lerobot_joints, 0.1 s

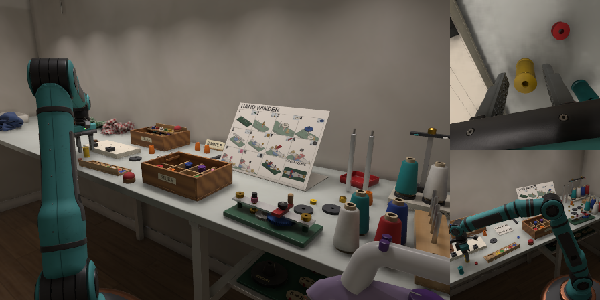R joints -77 18 90 0 72 -34, 229 747 840, 0 0 -100, -93 -36 0, 48. Base. Camera 62 -814 1220, 51 82 -26, 85 -53 -1
{"j1.pos": -77.3, "j2.pos": 17.8, "j3.pos": 90.0, "j4.pos": -0.1, "j5.pos": 71.7, "j6.pos": -33.5, "grip.pos": 44, "forward.pos": 0.0, "left.pos": 0.0, "turn_left.pos": 0.0}

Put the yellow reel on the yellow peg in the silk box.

{"j1.pos": -77.3, "j2.pos": 17.9, "j3.pos": 89.9, "j4.pos": 0.0, "j5.pos": 71.9, "j6.pos": -33.5, "grip.pos": 7, "forward.pos": 0.0, "left.pos": -0.2, "turn_left.pos": 0.0}
